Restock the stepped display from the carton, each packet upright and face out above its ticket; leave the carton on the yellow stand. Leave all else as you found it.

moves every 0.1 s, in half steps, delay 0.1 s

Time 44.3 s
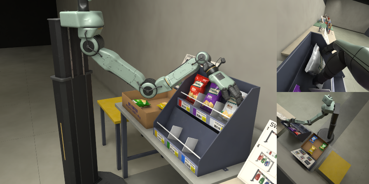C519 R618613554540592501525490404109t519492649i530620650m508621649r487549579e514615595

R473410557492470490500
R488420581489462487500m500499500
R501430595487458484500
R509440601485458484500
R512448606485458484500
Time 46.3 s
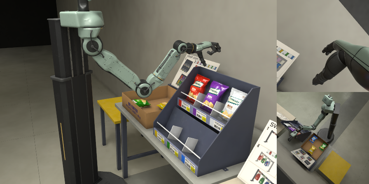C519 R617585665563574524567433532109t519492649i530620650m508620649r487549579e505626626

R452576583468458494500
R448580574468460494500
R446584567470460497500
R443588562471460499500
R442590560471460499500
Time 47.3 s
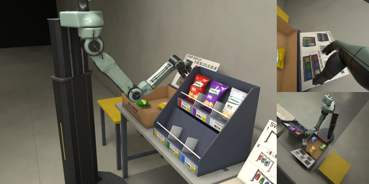C519 R587631702552582523510467594109t519492649i530620650m508620649r487549579e491637633

hold
hold
hold
R500500500
hold
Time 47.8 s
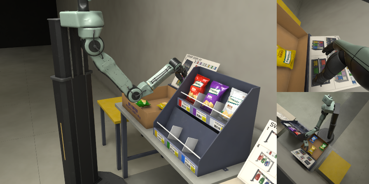C519 R583638705548584524500473596109t519492649i530620650m508620649r487549579e490637634

R485522509496490499500
R463564526487474501500
R448594536481462501500
R447600538481460501500
R452596533483464504500
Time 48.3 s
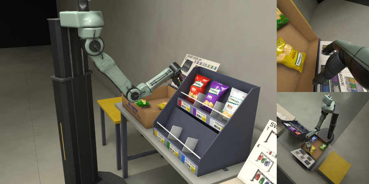C519 R574653711543587525479483596109t519492649i530620650m508620649r487549579e488638635

R462588528486470505500
R472572522491476504500
R482550514495486503500
R490528508498492501500
hold
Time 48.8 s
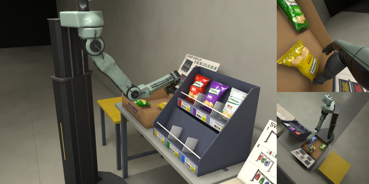C519 R566673718535590525459491591109t519492649i530620650m508620649r487549579e487637639

R500500500
hold
hold
R500518502498498500500
R499536506
R500550508498496501500
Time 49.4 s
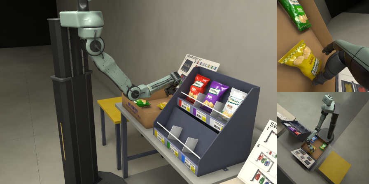C519 R565677718534591524457492590109t519492649i530620650m508620649r487549579e488637639

R502556509498496501500
R504552507
R505544505
R505534503
R506526501
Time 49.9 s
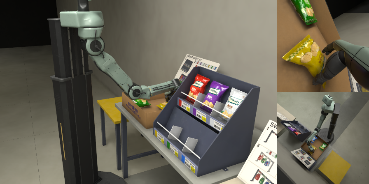C519 R566691720533591524455493589109t519492649i530620650m508620649r487549579e489635641

R504514501
hold
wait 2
Rt500502500m500497500
Rt500506500i500496499m500494500
Rt500509500i500493499m500491500
